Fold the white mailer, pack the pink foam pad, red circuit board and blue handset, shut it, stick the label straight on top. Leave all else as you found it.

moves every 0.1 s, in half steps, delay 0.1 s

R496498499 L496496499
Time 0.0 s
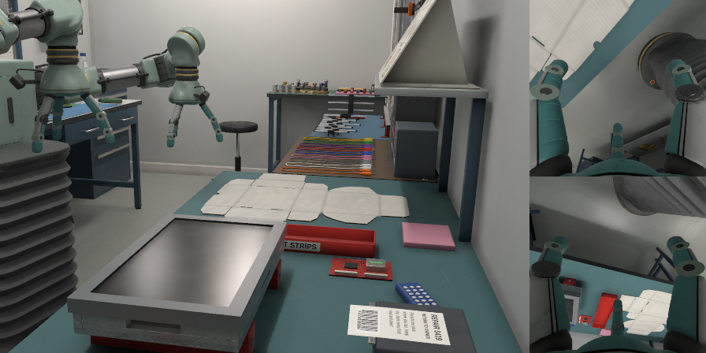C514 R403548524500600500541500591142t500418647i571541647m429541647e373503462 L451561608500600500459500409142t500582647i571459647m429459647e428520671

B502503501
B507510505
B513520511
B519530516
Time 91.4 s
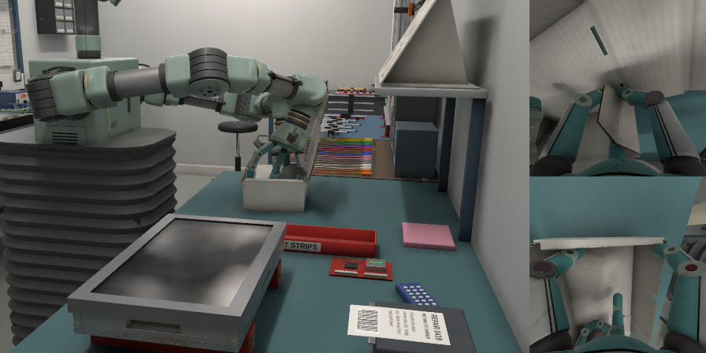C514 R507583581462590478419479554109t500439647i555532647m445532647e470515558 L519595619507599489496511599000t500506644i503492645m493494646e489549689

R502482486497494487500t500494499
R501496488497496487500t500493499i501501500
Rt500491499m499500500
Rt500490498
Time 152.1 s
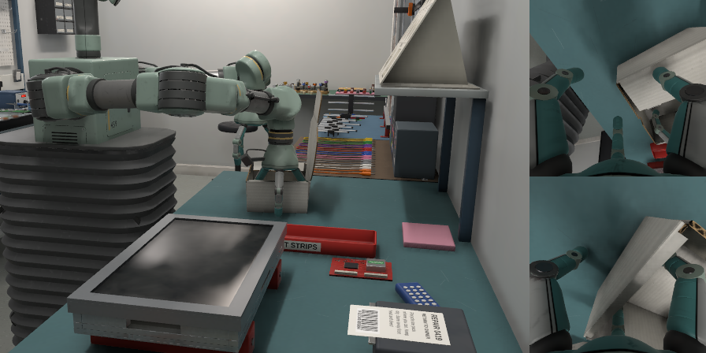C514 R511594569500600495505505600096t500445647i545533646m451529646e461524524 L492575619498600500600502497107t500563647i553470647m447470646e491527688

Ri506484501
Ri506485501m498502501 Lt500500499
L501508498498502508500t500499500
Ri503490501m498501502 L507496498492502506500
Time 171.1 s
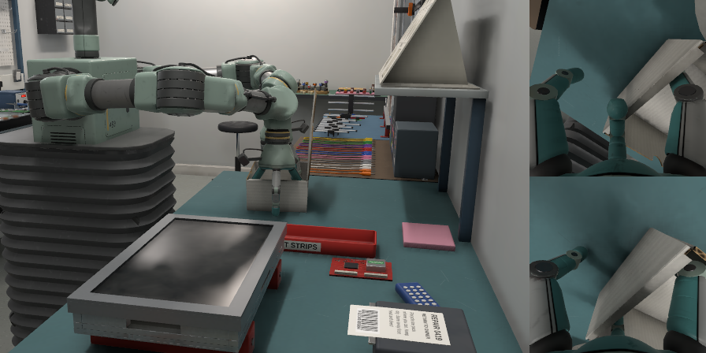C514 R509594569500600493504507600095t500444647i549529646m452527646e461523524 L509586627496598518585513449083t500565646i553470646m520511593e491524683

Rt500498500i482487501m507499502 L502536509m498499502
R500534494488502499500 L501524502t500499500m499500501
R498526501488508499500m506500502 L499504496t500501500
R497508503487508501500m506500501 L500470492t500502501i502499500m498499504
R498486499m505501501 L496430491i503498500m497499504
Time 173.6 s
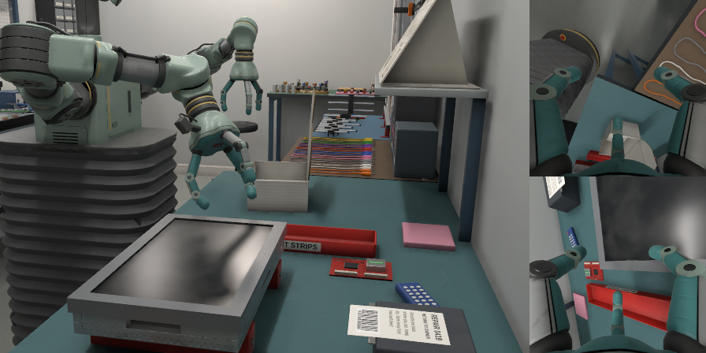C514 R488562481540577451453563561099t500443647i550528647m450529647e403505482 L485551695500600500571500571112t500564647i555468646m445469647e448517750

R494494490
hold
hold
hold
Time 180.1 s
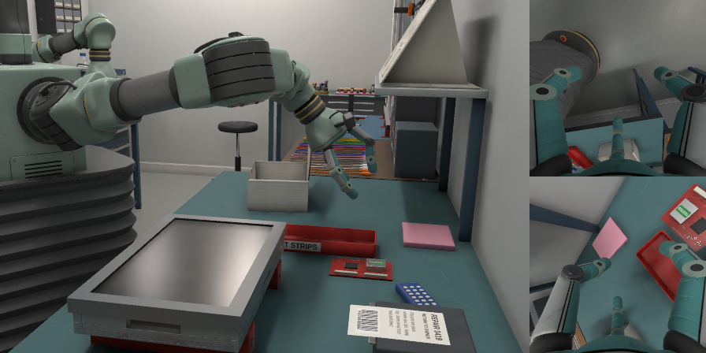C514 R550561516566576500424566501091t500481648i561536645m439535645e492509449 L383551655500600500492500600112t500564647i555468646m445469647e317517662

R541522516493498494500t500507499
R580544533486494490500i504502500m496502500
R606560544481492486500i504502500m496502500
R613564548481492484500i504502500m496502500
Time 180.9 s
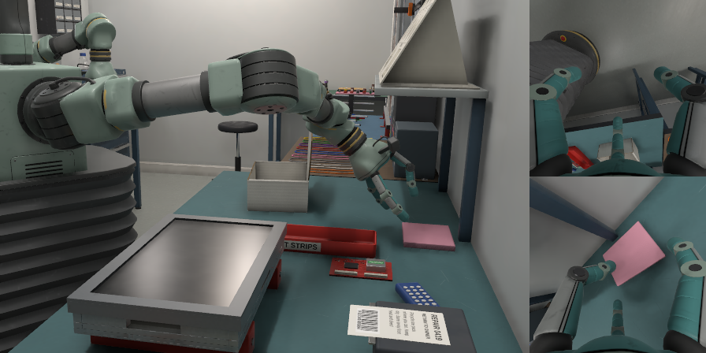C514 R579577528573567492432573488101t500488647i571541645m429541645e502515474 L383551655500600500492500600112t500564647i555468646m445469647e317517662

R595536533500508494500i505503498m495503498
R581532523499506496500i505503498m495503498
R552524500
R524516480
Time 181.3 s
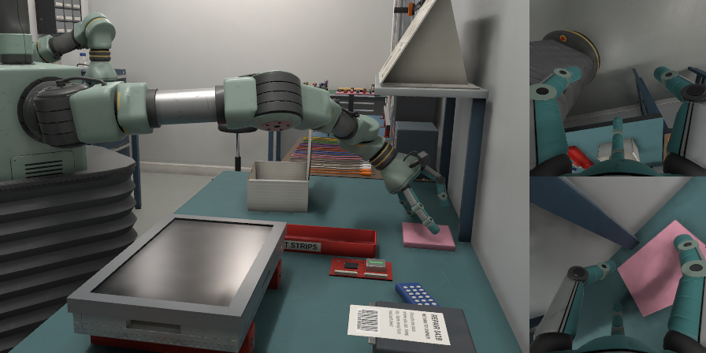C514 R596584534575565488434574490109t500488647i576544643m424544643e505525494 L383551655500600500492500600112t500564647i555468646m445469647e317517662

R500512463501500498500m500505499
R488510453m504508500
R480506445m508508502
R473506439m511506504
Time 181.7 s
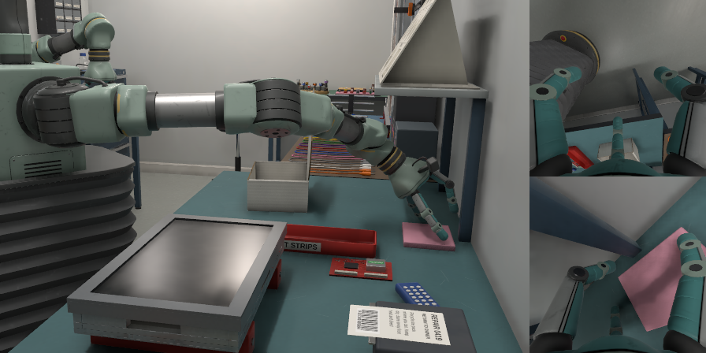C514 R600586530576565489435575493116t500488647i579546642m415543640e505527491 L383551655500600500492500600112t500564647i555468646m445469647e317517662

R473506434m514505505
R473506434m514505504
R473506432m511507502
R473508432m507509500
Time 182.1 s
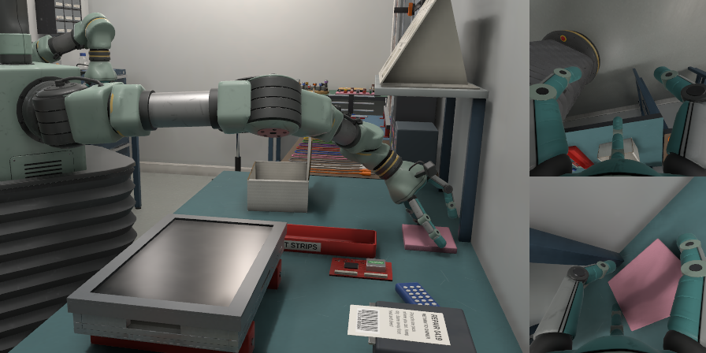C514 R595586520576564490435576493112t500488647i579546642m422542644e504524478 L383551655500600500492500600112t500564647i555468646m445469647e317517662

R476508437494500500500m502511497e488494453
R478506446m498513495
R482488462m496515493
R482468474494498507500m495515493
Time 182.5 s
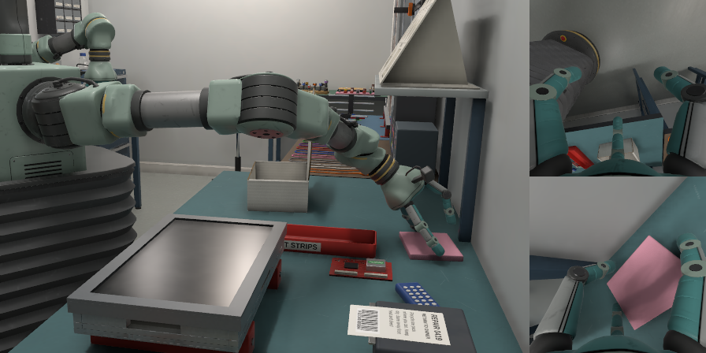C514 R591586510576564490435576494112t500488647i579546642m422543643e501523467 L383551655500600500492500600112t500564647i555468646m445469647e317517662

R472446467498502522500m498511496
R456432450506506539500m499499501
R434436424514514556500m502491504
R421446405520520564500m503490505e473480447
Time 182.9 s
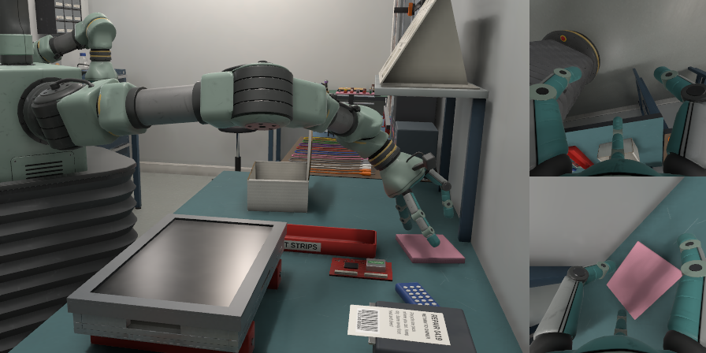C514 R586578503567573488426567495119t500488647i579546642m418557637e499518460 L383551655500600500492500600112t500564647i555468646m445469647e317517662

R414452397521522568500t500501500m502493503e475482456
R414454397521520568500t500501499e483486470
R414452399521520566500m501498501e488484482
R419456405520520562500e494490492
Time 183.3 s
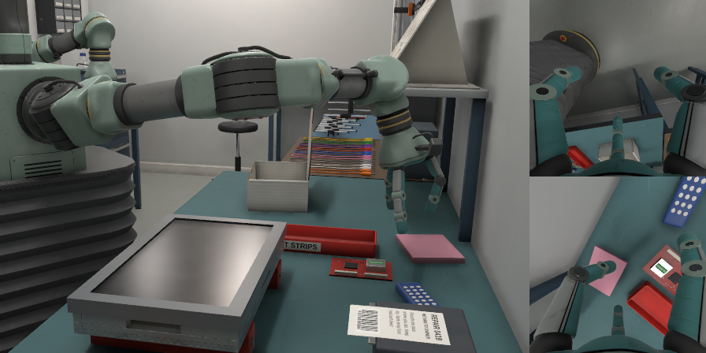C514 R570570484530595492405530511114t500489646i579546642m420547642e493514450 L383551655500600500492500600112t500564647i555468646m445469647e317517662

R443468436513514543500
Rt500499501
R491494493
hold
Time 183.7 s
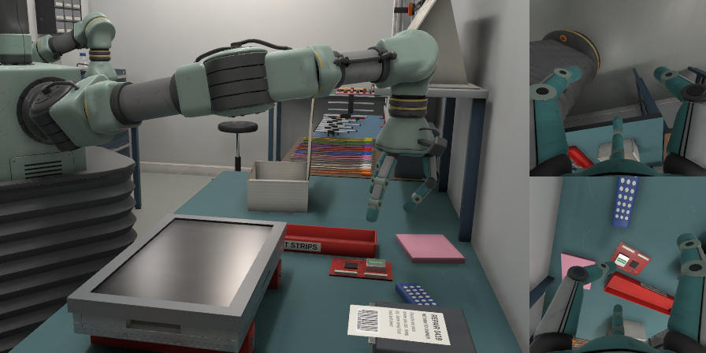C514 R559564472500600501402500522113t500489646i579546642m421546642e492512449 L383551655500600500492500600112t500564647i555468646m445469647e317517662

hold
hold
hold
R496496501
hold
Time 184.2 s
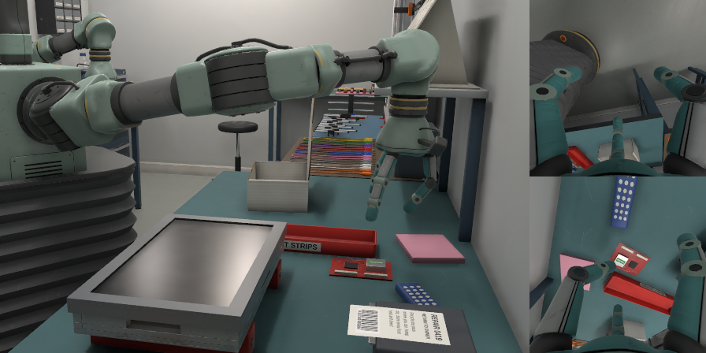C514 R559564471500600500402500522114t500488647i579546642m421546642e492512449 L383551655500600500492500600112t500564647i555468646m445469647e317517662

hold
hold
R498496499
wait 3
R518510534499494483500
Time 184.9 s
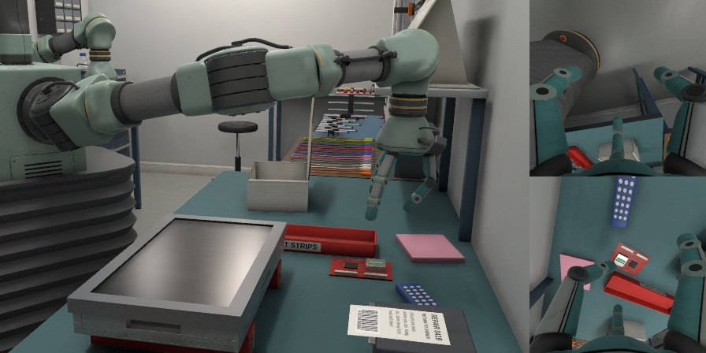C514 R559564472500600500402500522114t500488647i579546642m421546642e492512449 L383551655500600500492500600112t500564647i555468646m445469647e317517662

R537522568495488465500
R550530591494484455500
R550530595495482451500
R552532596497482451500
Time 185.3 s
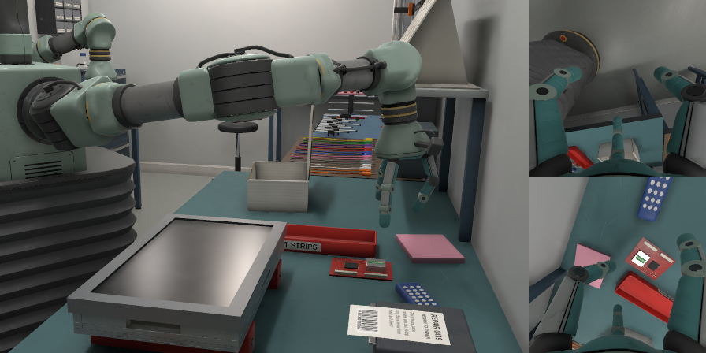C514 R567568484521598497403521514114t500488647i579546642m421546642e493514449 L383551655500600500492500600112t500564647i555468646m445469647e317517662

R553532594497482451500
R553532594497484451500
R548530588496484453500
R531520561498488468500
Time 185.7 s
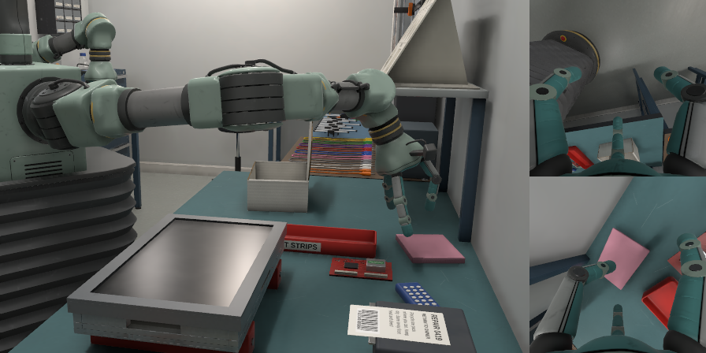C514 R578575502550586499414550503114t500488647i579546642m421546642e496519453 L383551655500600500492500600112t500564647i555468646m445469647e317517662

hold
hold
R499496498
hold
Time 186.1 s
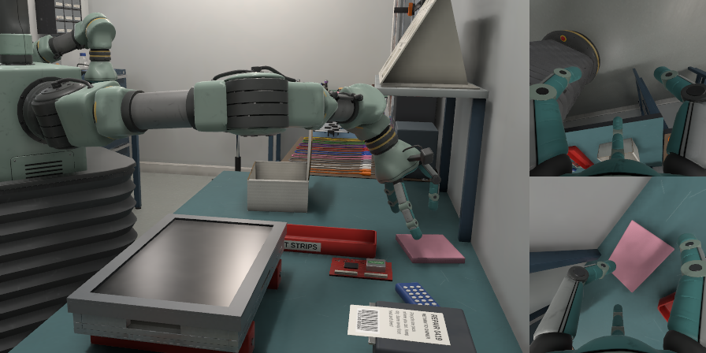C514 R581577508558581501419558499114t500488647i579546642m421546642e497521456 L383551655500600500492500600112t500564647i555468646m445469647e317517662

hold
hold
hold
hold
R516518500
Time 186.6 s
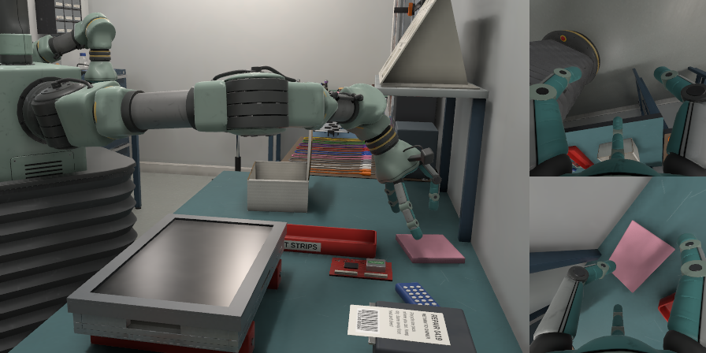C514 R581577508558581501419558499114t500488647i579546642m421546642e498521456 L383551655500600500492500600112t500564647i555468646m445469647e317517662

R537538500
R549552501
R545548502501498498500
R531540500
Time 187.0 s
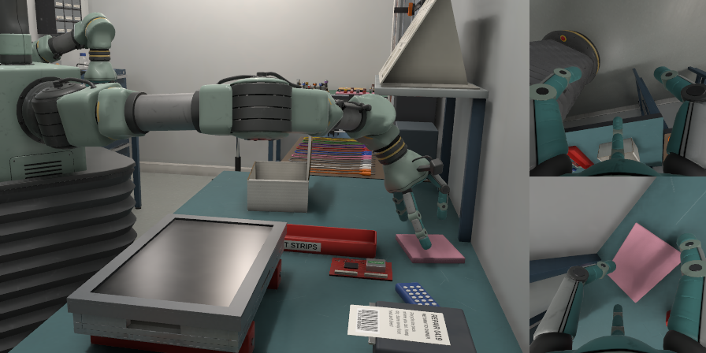C514 R587583508558581501419558499114t500488647i579546642m421546642e500524461 L383551655500600500492500600112t500564647i555468646m445469647e317517662

R517528499
R506514500
hold
hold
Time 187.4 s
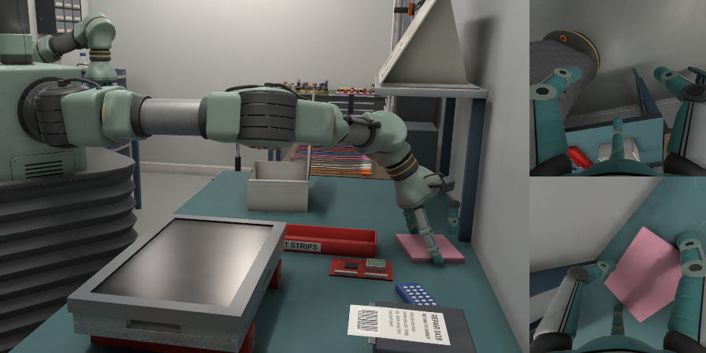C514 R592589508559581502419559498114t500488647i579546642m421546642e501528465 L383551655500600500492500600112t500564647i555468646m445469647e317517662

hold
Ri491495504m509495504
hold
Ri492495504m508495504
Ri491494504
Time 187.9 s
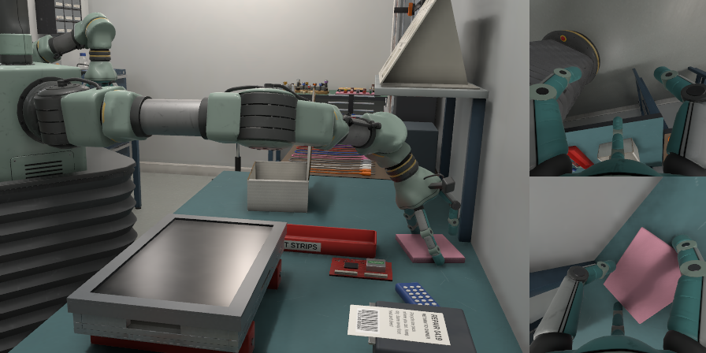C514 R592590508559581501419559498105t500488647i574543645m427543645e501528466 L383551655500600500492500600112t500564647i555468646m445469647e317517662

Ri488494504m505497502
Ri487494504m508496503
Ri488497503m511496503
Ri490500503m513498504
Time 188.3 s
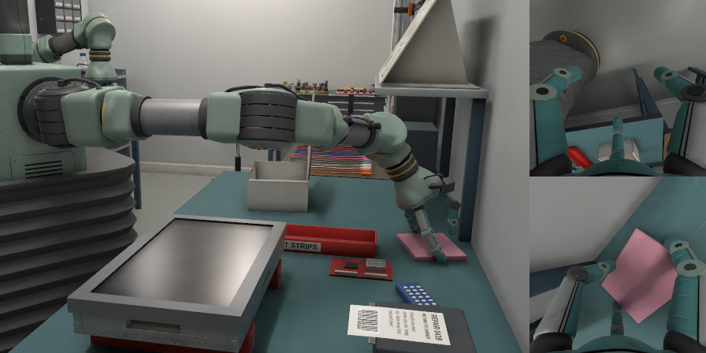C514 R592590508559581501419559498099t500488647i568537647m427540646e501528466 L383551655500600500492500600112t500564647i555468646m445469647e317517662

Ri492504502m515499504
Ri493506501m516501504
hold
hold
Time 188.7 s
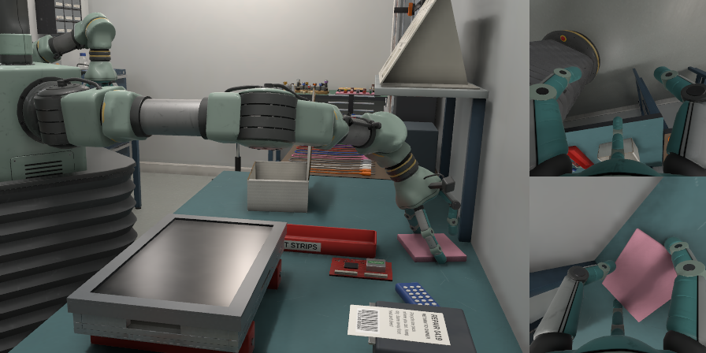C514 R592589508559581501419559498097t500488647i569540647m432540647e501528466 L383551655500600500492500600112t500564647i555468646m445469647e317517662

hold
R492480498
R483458495e498476491
R460436489
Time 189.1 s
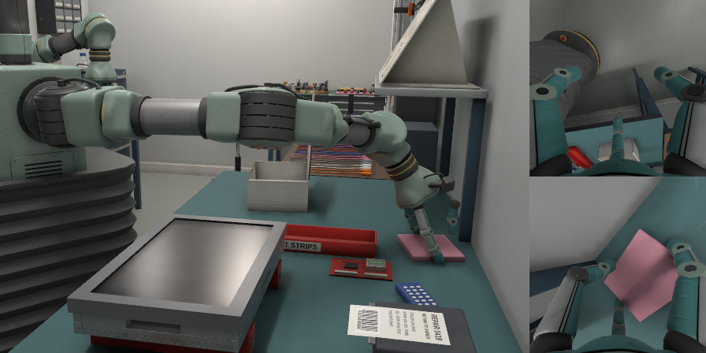C514 R591589508559581501419559498097t500488647i569543646m435541648e501527465 L383551655500600500492500600112t500564647i555468646m445469647e317517662

R433428486
R411428490499500502500
R399432503499502504500
R389442519500502506500
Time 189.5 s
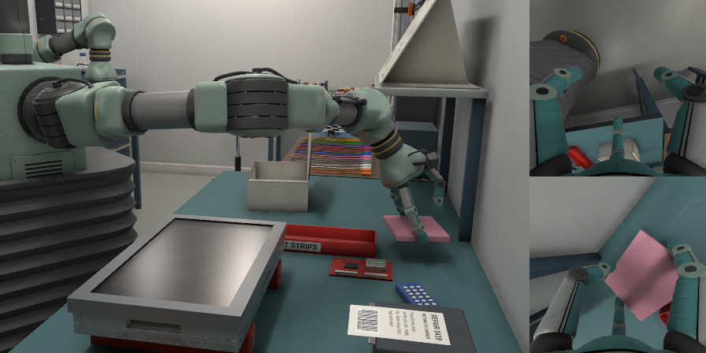C514 R583578506559581501419559499096t500488647i568544646m436541648e497521455 L383551655500600500492500600112t500564647i555468646m445469647e317517662

R383450532500504508500
R378454535499504510500
R378452537499504510500e492468498
R377454538499504510500e495466503
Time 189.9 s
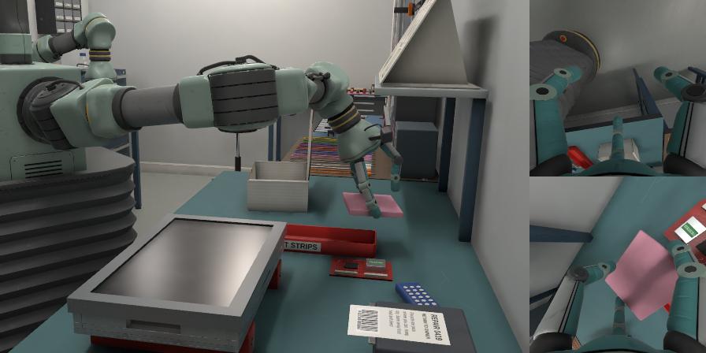C514 R562568510556583500417556500095t500488647i568544646m438541649e493517448 L383551655500600500492500600112t500564647i555468646m445469647e317517662

R380458543499504510500e501462517
R383466555499504510500i504492500m486499496e509456536
R388474568500504508500i506490500m480498493
R391486580500504508500i506490499m480499493
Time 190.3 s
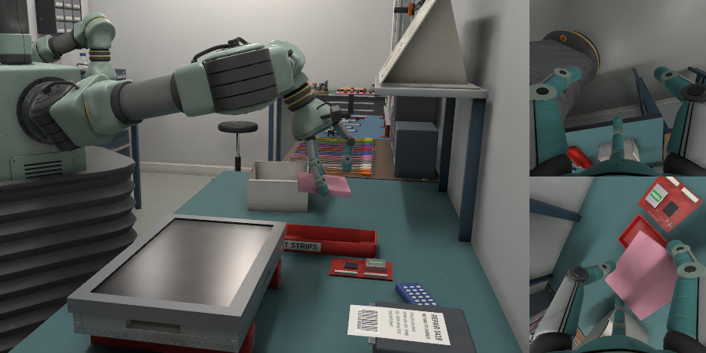C514 R536559518551586499414551502095t500488647i567542647m436540648e492510450 L383551655500600500492500600112t500564647i555468646m445469647e317517662

R397494588500504508500i501500500m497501499
R411500596500504506500i498504500m507502503
R446498568i497506500m510501504
R476498533m507500502
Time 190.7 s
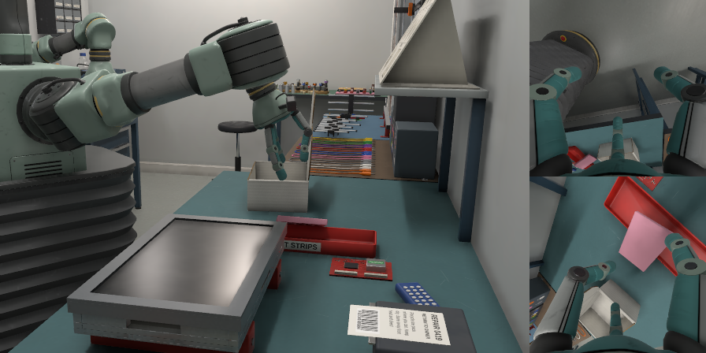C514 R517558535547588497412547505103t500488647i571537647m423540644e497502466 L383551655500600500492500600112t500564647i555468646m445469647e317517662

R497498503
hold
hold
hold
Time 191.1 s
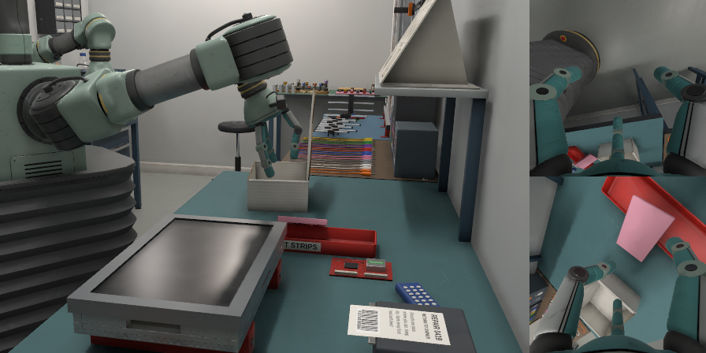C514 R514558539547588497412547505099t500488647i569540647m430540647e498501471 L383551655500600500492500600112t500564647i555468646m445469647e317517662

hold
hold
hold
hold
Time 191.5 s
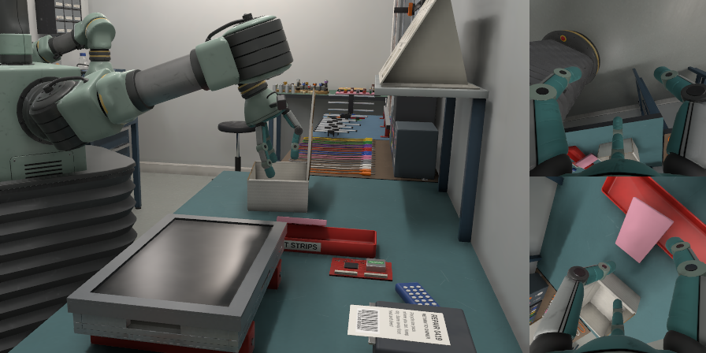C514 R514558539547588497412547505099t500488647i569540647m430540647e498501471 L383551655500600500492500600112t500564647i555468646m445469647e317517662

hold
hold
hold
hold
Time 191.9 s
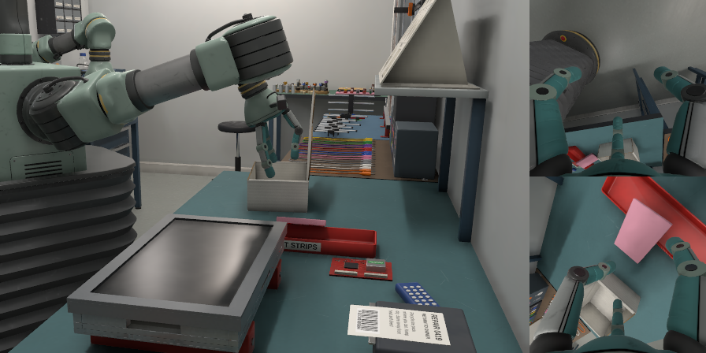C514 R514558539547588497412547505099t500488647i569540647m430540647e498501471 L383551655500600500492500600112t500564647i555468646m445469647e317517662

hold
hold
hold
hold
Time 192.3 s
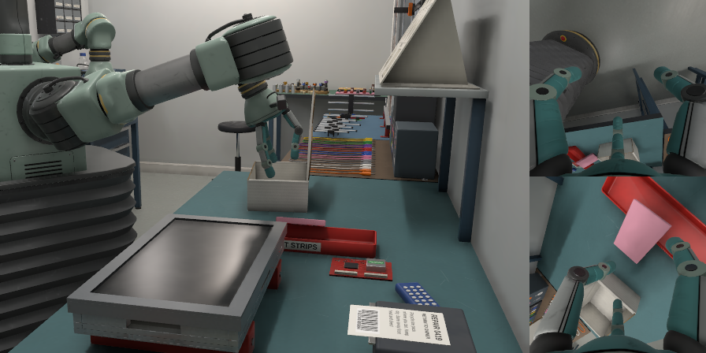C514 R514558539547588497412547505099t500488647i569540647m430540647e498501471 L383551655500600500492500600112t500564647i555468646m445469647e317517662

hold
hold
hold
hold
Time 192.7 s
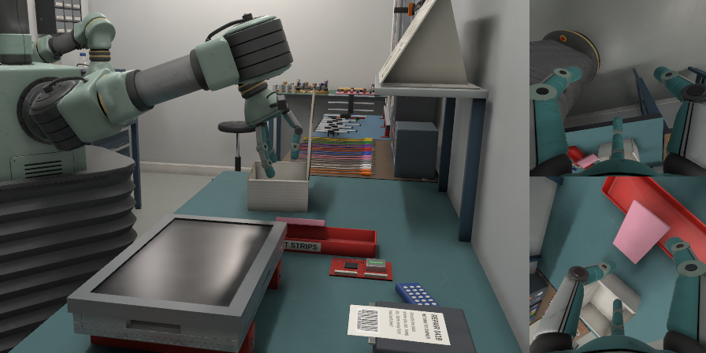C514 R514558539547588497412547505099t500488647i569540647m430540647e498501471 L383551655500600500492500600112t500564647i555468646m445469647e317517662

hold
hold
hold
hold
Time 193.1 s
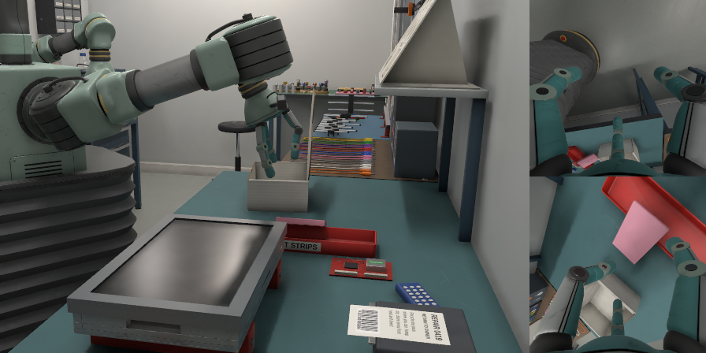C514 R514558539547588497412547505099t500488647i569540647m430540647e498501471 L383551655500600500492500600112t500564647i555468646m445469647e317517662

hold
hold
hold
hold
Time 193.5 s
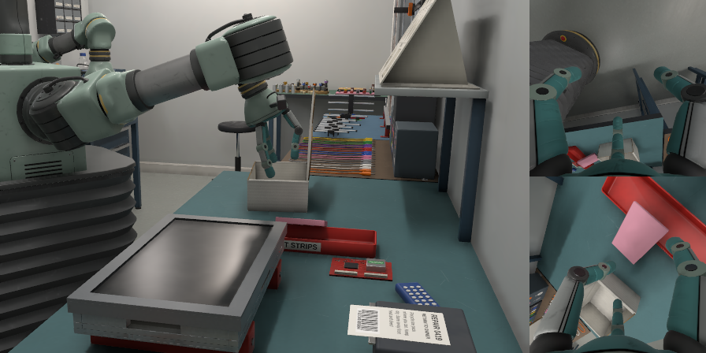C514 R514558539547588497412547505099t500488647i569540647m430540647e498501471 L383551655500600500492500600112t500564647i555468646m445469647e317517662

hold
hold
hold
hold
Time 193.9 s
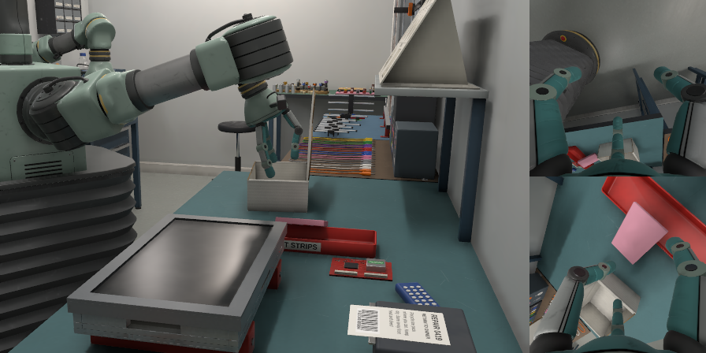C514 R514558539547588497412547505099t500488647i569540647m430540647e498501471 L383551655500600500492500600112t500564647i555468646m445469647e317517662

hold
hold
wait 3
R501498498
hold
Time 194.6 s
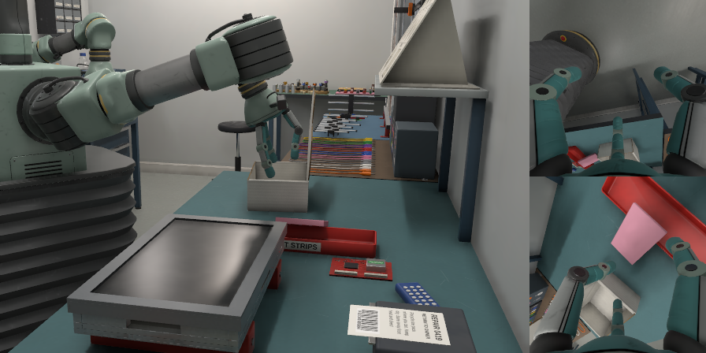C514 R514558539547588497412547505099t500488647i569540647m430540647e498501471 L383551655500600500492500600112t500564647i555468646m445469647e317517662

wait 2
R499498498t500497501
Rt500480506i501500500
Rt500457506i501501500m499501500
R499498498t500442500i501501500
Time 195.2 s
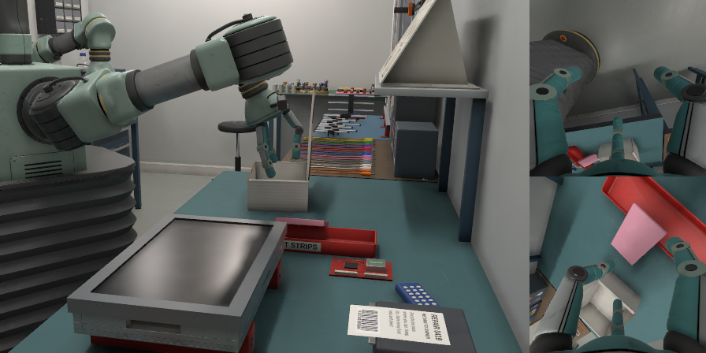C514 R514558539547588497412547505103t500482649i570540647m430540647e498501471 L383551655500600500492500600112t500564647i555468646m445469647e317517662

Rt500454495
Rt500471493
hold
hold
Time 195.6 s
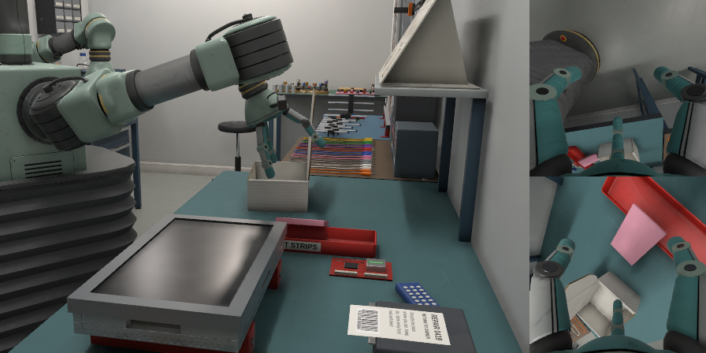C514 R514558539547588497412547505142t500423648i571541646m429541646e498501471 L383551655500600500492500600112t500564647i555468646m445469647e317517662

hold
R512526478492496527500
R526554459484490556500
R538578446478486579500
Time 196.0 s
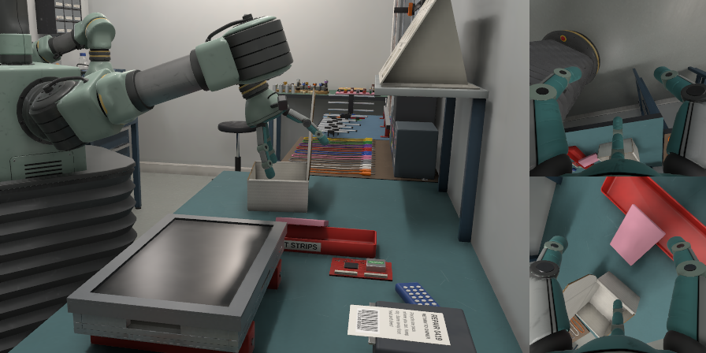C514 R515559538543590496410543503142t500418646i571541646m429541646e498502470 L383551655500600500492500600112t500564647i555468646m445469647e317517662

R540584447478486579500
R526586466481490555500
R510582486485496525500
R498572499488498505500
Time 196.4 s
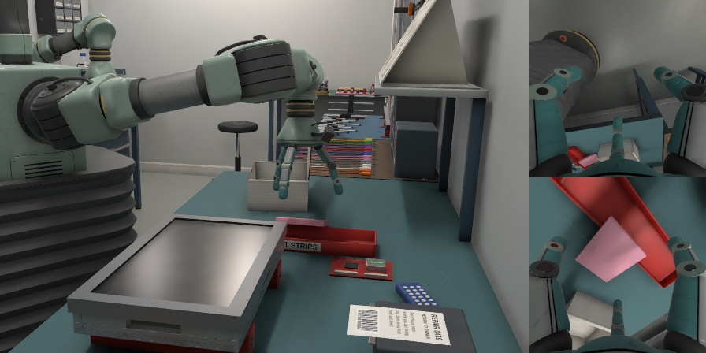C514 R520574529501599485400500494142t500418646i571541646m429541646e501510471 L383551655500600500492500600112t500564647i555468646m445469647e317517662

R495560503490500497500
R498548501
R498536499496500499500
R500520500
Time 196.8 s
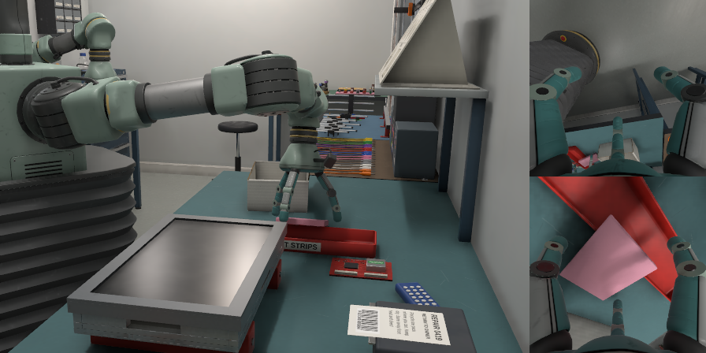C514 R520588529496597477400494493142t500418646i571541646m429541646e503516476 L383551655500600500492500600112t500564647i555468646m445469647e317517662

hold
hold
hold
hold
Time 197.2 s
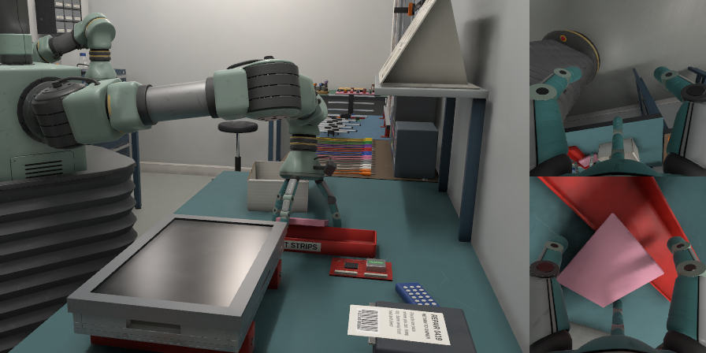C514 R520591529496597476400494493142t500418646i571541646m429541646e503518477 L383551655500600500492500600112t500564647i555468646m445469647e317517662

R499498498
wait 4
R497498503t500510500i493495500m508496500
R496500507t500513500i489494500m511494500
R496500507t500512500i490494500m510494500
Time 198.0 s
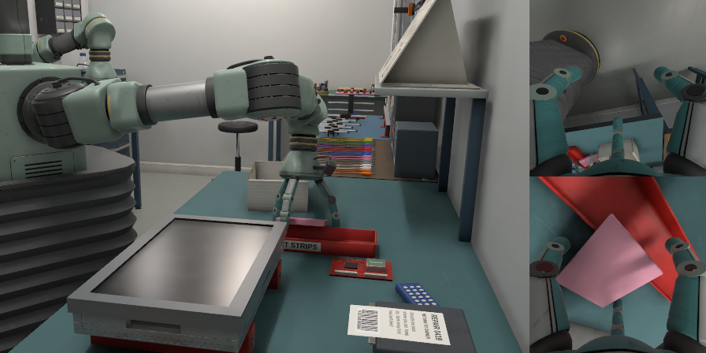C514 R520591529496597476400494493136t500424647i566538647m434538647e503518477 L383551655500600500492500600112t500564647i555468646m445469647e317517662

R499500504t500508500i491495500m509494500
Rt500506500i490494500m510494500
Rt500501500i499500500m500499500
Rt500497501i499499501m502498501
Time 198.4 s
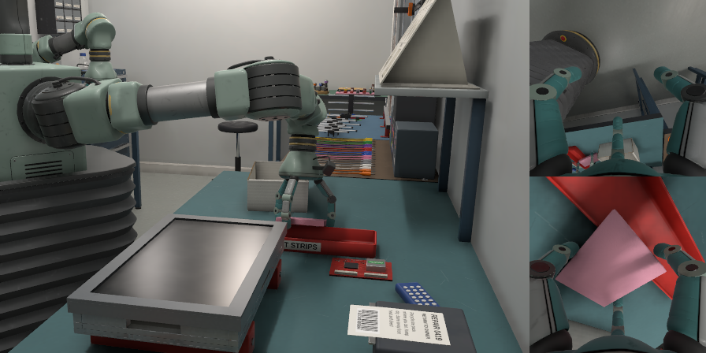C514 R520592530496597476400494493114t500433646i554531647m444534646e503518478 L383551655500600500492500600112t500564647i555468646m445469647e317517662

R499490498t500496501i501500501m501498501
R501476496498500499500t500501500i496497500m506496500
R493456496502500499500
R479434494513500497500
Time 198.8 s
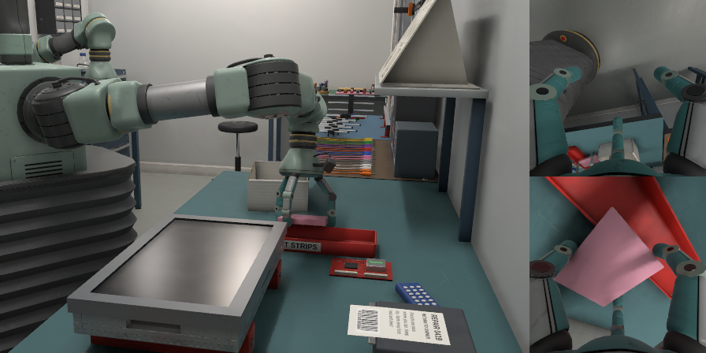C514 R520589530496597476400494493114t500430647i554531647m445532647e503517478 L383551655500600500492500600112t500564647i555468646m445469647e317517662

R465420492522502496500m502498500
R460412493526502495500
R460414493524502494500
R462414494524500496500i500501500
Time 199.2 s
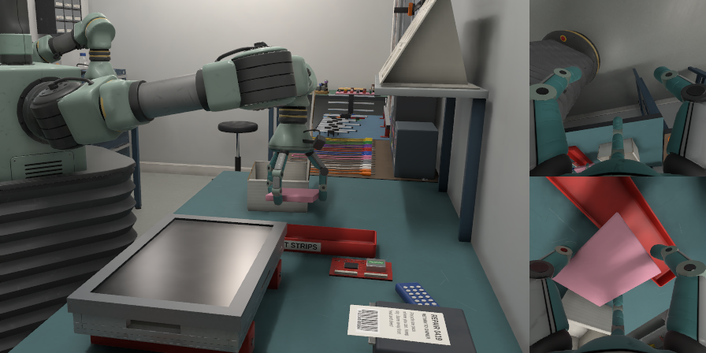C514 R514575530499599489400498493110t500431647i552530647m447531647e500512469 L383551655500600500492500600112t500564647i555468646m445469647e317517662

R470432496519500497500t500505500i498499499m503497500
R482462497
Ri498499500
hold
